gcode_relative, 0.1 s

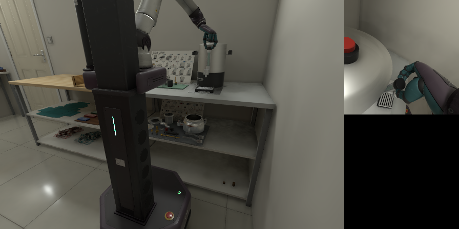R 561 -228 1065, 1 1 -100, -18 -98 -1, 26, tips 13 26 124, 24 67 125, 6 68 125, -10 40 61, -21 40 55. Base. Camera -598 -419 1044, 86 35 -37, 37 -93 -2

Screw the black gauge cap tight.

G91 G1 X0.4 Y0.4 Z-0.4 A0.0 B0.0 C-11.0 S11.8
M100 (thumb) 0.4 -1.1 0.2
M100 (ring) 0.1 0.0 -1.8
M100 (little) -0.5 -0.4 -1.0
